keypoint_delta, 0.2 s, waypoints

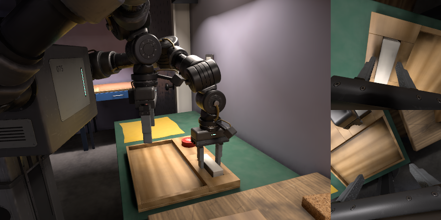R -55 196 515, 0 100 0, 0 0 -100, 110. L 124 350 588, -1 100 0, -96 -1 -27, 50. Base. Camera 393, -2 27 96, 100 6 0

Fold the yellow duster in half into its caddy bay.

R500500500 L500495501499499500499499500 B500500500
